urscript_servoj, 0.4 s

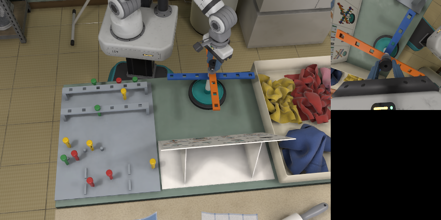R joints -53 17 100 0 64 100, 359 399 210, 0 0 -100, -73 -69 0, 34. Torso joints 470. Camera 1157 313 1208, -50 -6 -87, -13 99 1
servoj([-0.9264, 0.2882, 1.7394, 0.0026, 1.1142, 1.7404])
rq_move(176)
set_torso([0.470])

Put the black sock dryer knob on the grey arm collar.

servoj([-0.9261, 0.3007, 1.7650, 0.0052, 1.0762, 1.7390])
rq_move(255)
